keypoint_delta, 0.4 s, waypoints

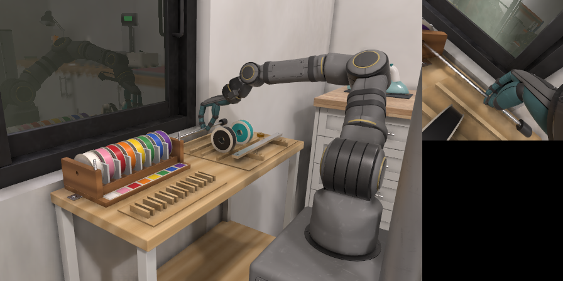R -10 280 1036, -21 97 -8, -83 -14 53, 3, tips 12 31 105, 18 47 105, 3 47 106. Base. Camera 322, 1 30 95, 100 -2 0

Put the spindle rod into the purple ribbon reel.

R439504418493498498500499493t501513496i499492497m500495498 B500500500
